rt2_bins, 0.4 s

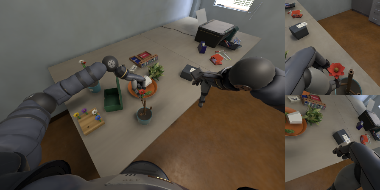R 440 -192 328, 0 0 -100, 100 0 0, 96, tips 15 -12 123, 21 106 124, 4 106 125, -13 107 122, -28 104 102. L 488 55 223, -41 -28 -87, -57 82 0, 1, tips 17 -33 124, 18 -53 126, 6 -45 63, -10 -43 56, -22 -42 51. Base. Camera 125 9 683, 61 7 -79, 12 -99 0

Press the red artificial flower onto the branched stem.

0 128 128 128 128 128 128 0 128 128 128 128 128 128 128 128 128 128 128 128 128 128 128 129 127 122 128 128 128 254 128 128 128 128 128 128 128 128 128 128 128 128 128 128 128 128 128 128
